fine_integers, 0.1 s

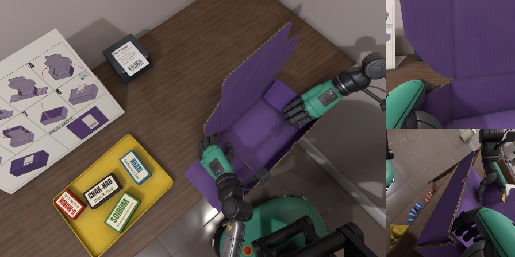R 493 -147 791, 25 9 -97, -31 95 1, 73, tips 15 3 125, 21 90 126, 4 92 125, -13 91 122, -26 88 109. L 509 113 777, 47 -47 -75, -86 -42 -28, 32, tips 21 -29 123, 21 -76 126, 4 -75 125, -11 -80 122, -26 -74 109. Base. Camera 381 244 1449, 29 -9 -95, -40 -92 -3
49291,-14658,79124,-4481,28450,685,7284,1485,336,12467,2105,9049,12563,433,9190,12528,-1261,9061,12205,-2627,8846,10928,50913,11349,77712,23123,-16169,10599,3230,2148,-2854,12284,2100,-7625,12574,375,-7543,12549,-1131,-8047,12219,-2628,-7385,10900,0,0,0

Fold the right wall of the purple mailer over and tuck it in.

49434,-14526,79086,-4486,28463,690,7090,1493,347,12471,2100,8877,12546,439,9023,12528,-1254,9040,12205,-2730,9121,10854,50598,11266,76499,23222,-15904,10330,4110,1511,-1899,12471,2142,-7397,12546,378,-7536,12553,-1242,-7096,12161,-2767,-7206,10927,-1,15,4
